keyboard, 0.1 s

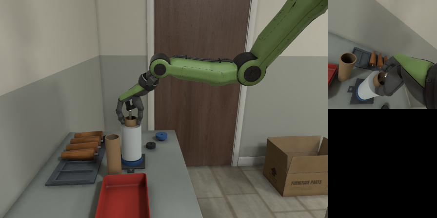R -115 283 748, 0 100 0, -96 0 28, 40, tips 16 17 125, 24 72 126, 6 71 126, -10 43 56. Camera 1251, 0 30 95, 100 -1 0

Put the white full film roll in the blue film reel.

> a1 r6 z5 thumb 0 -2 -1 middle 0 2 -1
